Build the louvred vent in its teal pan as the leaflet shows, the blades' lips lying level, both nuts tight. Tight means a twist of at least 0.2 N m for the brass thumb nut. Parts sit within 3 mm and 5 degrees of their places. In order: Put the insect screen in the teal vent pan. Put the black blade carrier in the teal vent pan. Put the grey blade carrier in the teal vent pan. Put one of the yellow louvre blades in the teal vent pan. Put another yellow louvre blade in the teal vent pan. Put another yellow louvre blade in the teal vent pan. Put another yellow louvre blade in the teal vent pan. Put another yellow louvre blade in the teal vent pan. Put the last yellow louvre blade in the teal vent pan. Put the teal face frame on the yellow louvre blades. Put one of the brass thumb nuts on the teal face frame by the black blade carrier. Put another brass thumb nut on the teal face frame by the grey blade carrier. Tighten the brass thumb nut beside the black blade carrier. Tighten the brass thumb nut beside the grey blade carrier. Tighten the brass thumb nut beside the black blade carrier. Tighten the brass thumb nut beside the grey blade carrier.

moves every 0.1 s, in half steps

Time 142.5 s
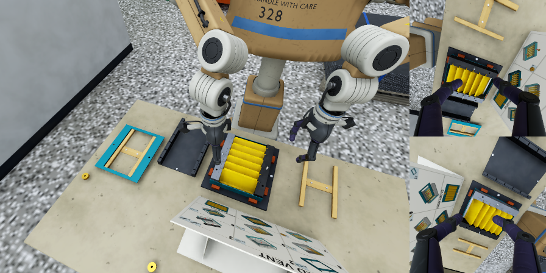C555 R508631325509600500497500600055t500464646i500535646e490542378 L567631327491600500503500400055t500536646i500464647e622544345

hold
R501496507
L503498503
hold
R502498505
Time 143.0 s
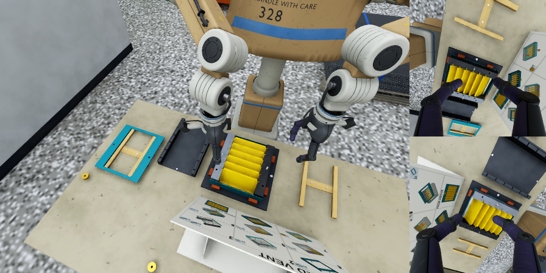C555 R508631325509600500497501600055t500464646i500535646e490541379 L568631327491600500503500400055t500536646i500464647e622544345

hold
hold
B500497498
B501489491
B503478482
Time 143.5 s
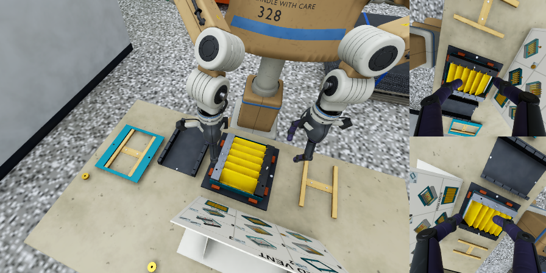C555 R505631327508600500499500600055t500464646i500535646e487541380 L564631327491600500501500400055t500536646i500464647e619544345

B505466474
R489500506501500498500 B505456466
B506448459
B506441454
